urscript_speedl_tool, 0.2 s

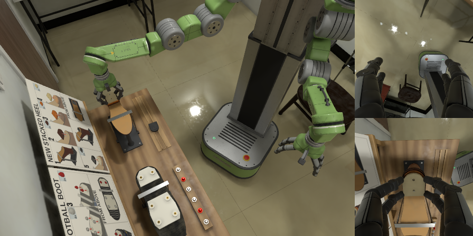R -330 979 730, 0 100 0, 89 0 46, 39, tips 18 -27 146, 18 27 146, -18 29 146, -18 -29 146. L 420 935 401, 0 100 0, -80 0 60, 126, tips 18 74 147, 18 -74 147, -18 -74 147, -18 74 147. Base. Camera 1922, -2 85 53, 100 3 0

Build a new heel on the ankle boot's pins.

speedl(in_tool([0.002, 0.001, -0.002, 0.00, 0.00, 0.00]), a=5) # right
rq_move(207) # right
set_thumb([0.000, -0.015, 0.004]) # right
set_index([0.000, 0.021, 0.007]) # right
set_middle([0.000, 0.022, 0.007]) # right
set_ring([0.000, -0.024, 0.007]) # right
speedl(in_tool([0.000, 0.000, 0.000, 0.00, 0.00, 0.00]), a=5) # left
rq_move(0) # left
set_thumb([0.000, 0.000, 0.000]) # left
set_index([0.000, 0.000, 0.000]) # left
set_middle([0.000, 0.000, 0.000]) # left
set_ring([0.000, 0.000, 0.000]) # left
set_base([0.000, 0.000, 0.00])
